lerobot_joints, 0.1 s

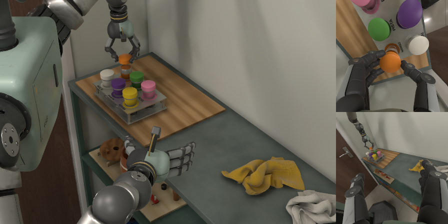R joints 14 40 0 140 -72 10 166, 386 -44 317, 15 94 -30, 97 -19 -13, 126, tips 0 -75 145, 23 74 147, 0 74 147, -23 74 147. L joints 128 35 105 106 48 18 136, 206 670 148, 4 -1 -100, -98 -18 -4, 43, tips 0 27 144, 23 -23 146, 0 -33 147, -23 -24 145. Torso joints 807. Base. Camera 481 -1030 1122, -6 81 -58, 100 6 -2
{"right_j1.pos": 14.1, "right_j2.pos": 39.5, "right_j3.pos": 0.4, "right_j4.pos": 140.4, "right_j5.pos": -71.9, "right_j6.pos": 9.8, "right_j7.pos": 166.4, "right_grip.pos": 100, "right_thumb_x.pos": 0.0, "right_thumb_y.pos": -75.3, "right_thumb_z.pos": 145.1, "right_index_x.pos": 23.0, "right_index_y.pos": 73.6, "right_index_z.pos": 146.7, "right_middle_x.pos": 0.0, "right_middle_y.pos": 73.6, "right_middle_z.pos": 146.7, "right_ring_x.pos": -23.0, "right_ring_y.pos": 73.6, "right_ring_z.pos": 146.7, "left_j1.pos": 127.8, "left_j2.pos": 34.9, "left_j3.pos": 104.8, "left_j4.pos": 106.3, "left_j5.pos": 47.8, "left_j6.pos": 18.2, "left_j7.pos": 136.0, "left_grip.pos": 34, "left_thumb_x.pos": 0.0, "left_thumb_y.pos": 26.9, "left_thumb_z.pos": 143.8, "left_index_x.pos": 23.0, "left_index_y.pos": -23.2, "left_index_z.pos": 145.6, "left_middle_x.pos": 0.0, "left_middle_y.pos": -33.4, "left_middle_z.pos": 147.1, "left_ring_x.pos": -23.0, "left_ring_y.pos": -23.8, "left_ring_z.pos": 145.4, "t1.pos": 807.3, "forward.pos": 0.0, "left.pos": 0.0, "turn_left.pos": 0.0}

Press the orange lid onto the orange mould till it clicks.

{"right_j1.pos": 14.0, "right_j2.pos": 39.5, "right_j3.pos": 0.4, "right_j4.pos": 140.4, "right_j5.pos": -71.9, "right_j6.pos": 9.9, "right_j7.pos": 166.4, "right_grip.pos": 100, "right_thumb_x.pos": 0.0, "right_thumb_y.pos": -75.3, "right_thumb_z.pos": 145.1, "right_index_x.pos": 23.0, "right_index_y.pos": 73.6, "right_index_z.pos": 146.8, "right_middle_x.pos": 0.0, "right_middle_y.pos": 73.6, "right_middle_z.pos": 146.8, "right_ring_x.pos": -23.0, "right_ring_y.pos": 73.6, "right_ring_z.pos": 146.8, "left_j1.pos": 126.7, "left_j2.pos": 36.6, "left_j3.pos": 106.5, "left_j4.pos": 104.8, "left_j5.pos": 47.3, "left_j6.pos": 18.5, "left_j7.pos": 136.4, "left_grip.pos": 22, "left_thumb_x.pos": 0.0, "left_thumb_y.pos": -0.3, "left_thumb_z.pos": 132.3, "left_index_x.pos": 23.0, "left_index_y.pos": -11.4, "left_index_z.pos": 141.8, "left_middle_x.pos": 0.0, "left_middle_y.pos": -6.6, "left_middle_z.pos": 140.1, "left_ring_x.pos": -23.0, "left_ring_y.pos": -12.1, "left_ring_z.pos": 141.6, "t1.pos": 807.3, "forward.pos": 0.1, "left.pos": -0.2, "turn_left.pos": 0.0}
